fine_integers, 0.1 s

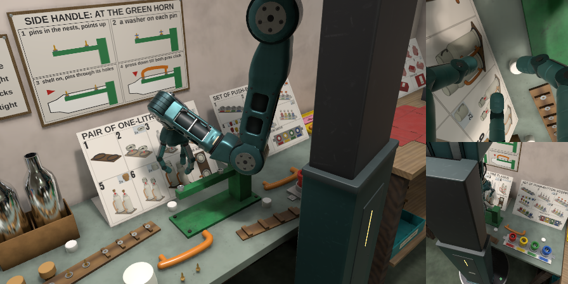R 386 55 866, 0 -1 -100, -50 86 -1, 52, tips 0 -34 152, 29 17 152, -29 17 152. Base. Camera -327 627 1391, 63 -64 -44, -73 -68 -5
38602,5519,86618,8213,-30322,133,5173,0,-3439,15241,2949,1703,15238,-2949,1703,15238,0,0,0

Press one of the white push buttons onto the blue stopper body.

37616,9795,85454,9590,-29926,-2,5188,0,-3447,15239,2969,1694,15232,-2966,1693,15232,-8,2,-1
